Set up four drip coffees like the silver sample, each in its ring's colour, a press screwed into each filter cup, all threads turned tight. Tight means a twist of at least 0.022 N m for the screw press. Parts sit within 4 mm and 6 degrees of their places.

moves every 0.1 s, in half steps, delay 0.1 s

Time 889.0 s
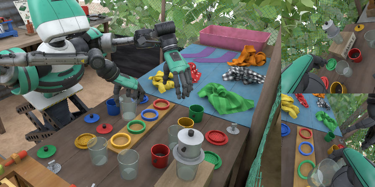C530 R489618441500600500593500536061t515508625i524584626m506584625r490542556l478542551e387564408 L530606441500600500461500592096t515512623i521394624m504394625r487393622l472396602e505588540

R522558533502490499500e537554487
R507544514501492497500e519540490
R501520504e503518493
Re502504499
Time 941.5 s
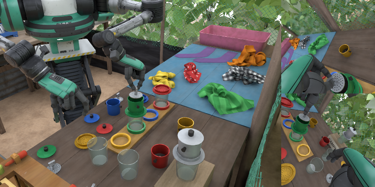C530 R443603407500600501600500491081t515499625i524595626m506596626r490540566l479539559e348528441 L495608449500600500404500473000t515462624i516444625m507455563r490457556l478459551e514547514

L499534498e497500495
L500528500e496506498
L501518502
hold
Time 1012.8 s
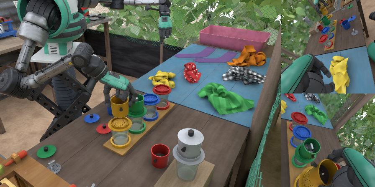C530 R481612427500600499598500522057t515511625i524583625m507583625r490542556l478542551e385598440 L530606584500600500506500600005t515468624i515439625m506456574r490460566l479461560e463560647

hold
hold
hold
hold
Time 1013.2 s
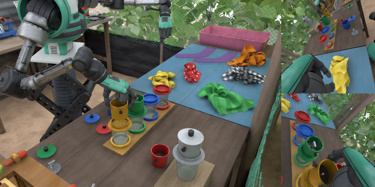C530 R481613427500600500597500524057t515511625i524583625m507583625r490542556l478542551e385598440 L531606583500600500506500600005t515468624i515439625m506456574r490460566l479461560e463560647

R498514497499500498500
R497526495
R496530498497500499500
R499528498
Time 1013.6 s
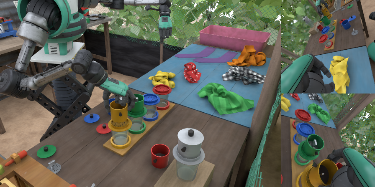C530 R480616427500600500597500524057t515511625i524583625m507583625r490542556l478542551e384599442 L531606583500600500506500600005t515468624i515439625m506456574r490460566l479461560e463560647

R500524500
R501518502t500510499i499495500m500495499r500501500
R500510500t500503500i500498500m500498500
Rt500499500i500501500m500501500r500499500
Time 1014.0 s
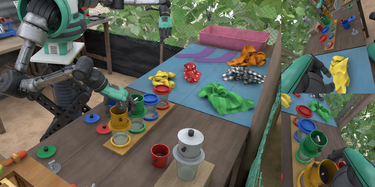C530 R480621427500600499597500524057t515511625i524583625m507583625r490542556l478542551e383600444 L531606584500600500506500600005t515468624i515439625m506456574r490460566l479461560e463560647

Rt500499500m500502500r500499500
Rt500499500i500502500m500502500
R500500500t500498500i500503500m500502500
Rt500495500i500506500m500505500r500500501l500499501
Rt500493500i500506500m500507500r500499504l500500503
Rt500495500m500505500r500501505l500499504
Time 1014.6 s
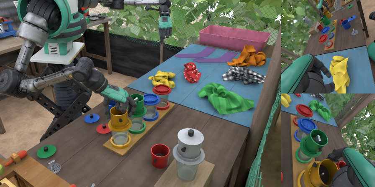C530 R480622427500600498597500524065t515507625i524588625m507587625r490541556l478542551e382600444 L531606583500600500506500600005t515468624i515439625m506456574r490460566l479461560e463560647

Rr500499506
R500494500l501497504
R500472500r500498503l501498503
R503452493502502499500t500496500i500504500m500504500r500500502l501499503
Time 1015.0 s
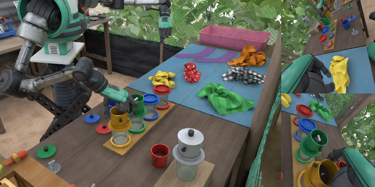C530 R480622427500600498597500524075t515502625i524592625m507592625r490540563l478540556e383600444 L531606584500600500506500600005t515468624i515439625m506456574r490460566l479461560e463560647

R515458464502506499500r500500502
R527478435500508500500
R539502417500510500500l500500501
R547520414500512500500
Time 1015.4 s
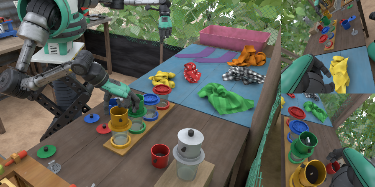C530 R483614419501600499598500520082t515498625i524595625m507595625r490540565l479539559e388597438 L531606584500600500506500600005t515468624i515439625m506456574r490460566l479461560e463560648

R562528426500512500500
R576530445500510500500
R588532471499510498500
R592536487499512498500
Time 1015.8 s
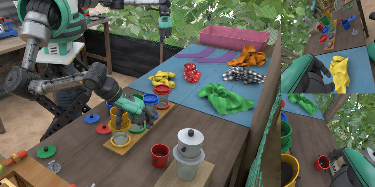C530 R496619404500600500599500513082t515498625i524595625m507595625r490540566l479539560e400593431 L531606583500600500506500600005t515468624i515439625m506456574r490460566l479461560e463560648

R584550497499512498500
R570564502499510498500
R545568504499508498500
R521558503499506498500
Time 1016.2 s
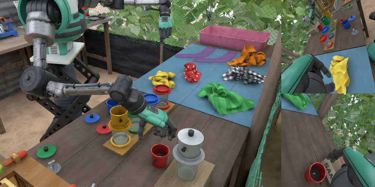C530 R514630403500600501600500505082t515498625i524595625m507595625r490540566l479539560e414592431 L531606584500600500506500600005t515468624i515439625m506456574r490460566l479461560e463560648

R507536503499504498500
hold
hold
R499502503
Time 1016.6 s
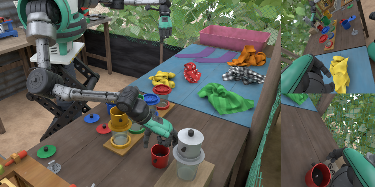C530 R517638403500600500600500501082t515498625i524595625m507595625r490540566l479539560e417594433 L531606583500600500506500600005t515468624i515439625m506456574r490460566l479461560e463560647

R502516503
R505530504t500502500i500498500m500498500
R504536502t500503500
R500536500t500501500i500498500
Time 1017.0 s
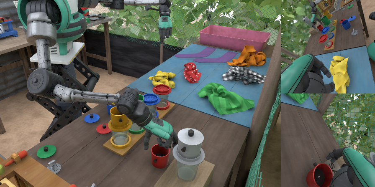C530 R518641403500600500600500501082t515498625i524595625m507595625r490540566l479539560e417595434 L531606584500600500506500600005t515468624i515439625m506456574r490460566l479461560e463560648

R498528501t500505500i500493500m500494500
R498518501t500510500i500488500m500488500
R499508498t500511500i500488500m500488500
Rt500510500i500495500m500495500
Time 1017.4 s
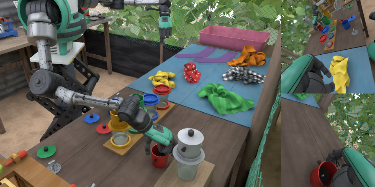C530 R518647404500600500600500501068t515504625i524587625m507588625r490540566l479539560e418596436 L531606583500600500506500600005t515468624i515439625m506456574r490460566l479461560e463560647

Rt500498500
Rt500503500i499498500m500497499l500500499
Rt500508500i499495500m500494499r500501498l500500498
Rt501513499i499494500m500494499r500500497l501500497
R502484503500498500500r500500497
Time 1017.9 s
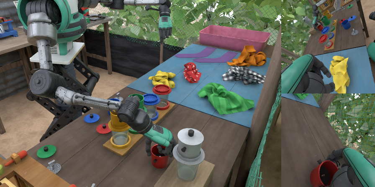C530 R518647403500600500600500501058t515508625i523581625m507582625r490540565l478539559e418596436 L531606584500600500506500600005t515468624i515439625m506456574r490460566l479461560e463560647

R503460508500494500500t500513499i500493499m500493499r500500497l501501497
R511440524500490500500r500500497
R522434552500484500500r500500497l500500498
R533440576500478500500r500500497l500500498
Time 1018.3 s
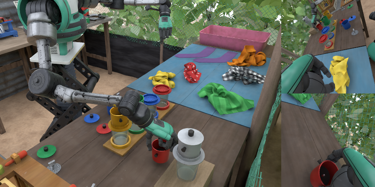C530 R519640406500600500600500506057t515509625i524581625m507582625r490540561l479540555e418595434 L531606583500600500506500600005t515468624i515439625m506456574r490460566l479461560e463560647

R538450587500476500500
R540460591501478502500t501513499r500501498l500501498
R542466592501478502500
R538468597500478500500
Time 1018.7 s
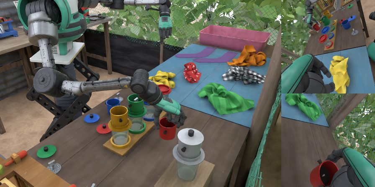C530 R526629423500600500598500522057t515509624i524580625m507582625r490540558l479540553e423594435 L531606584500600500506500600005t515468624i515439625m506456574r490460566l479461560e463560647

R532468599500478500500m499493499r499501499l500501499e536508522
R520466599502478499500
R509468602502478499500
R500468603501478502500r500501499
